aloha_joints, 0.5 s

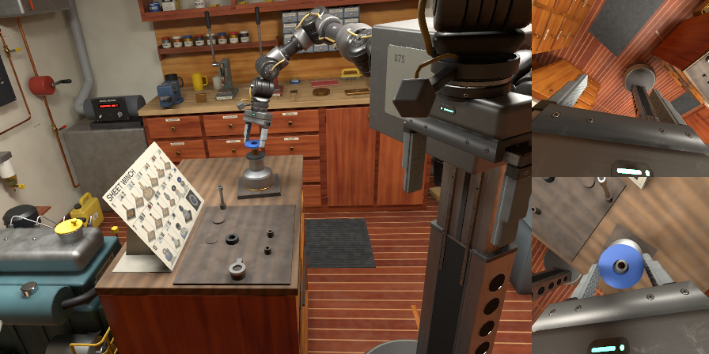R joints 51 105 -86 96 -37 15 -117, 293 -680 204, 31 14 -94, 40 -91 0, 74. L joints -23 142 28 100 -73 45 131, 466 429 543, 0 0 -100, 0 -100 0, 110. Torso joints 934. Base. Camera 772 694 771, -31 -84 -44, -92 39 -9
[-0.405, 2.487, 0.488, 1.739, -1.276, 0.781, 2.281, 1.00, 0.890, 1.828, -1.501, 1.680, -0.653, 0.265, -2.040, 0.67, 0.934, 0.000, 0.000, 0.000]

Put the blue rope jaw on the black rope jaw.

[-0.404, 2.486, 0.488, 1.739, -1.276, 0.781, 2.280, 1.00, 0.872, 1.792, -1.559, 1.655, -0.575, 0.254, -2.038, 0.56, 0.934, 0.000, 0.000, 0.000]
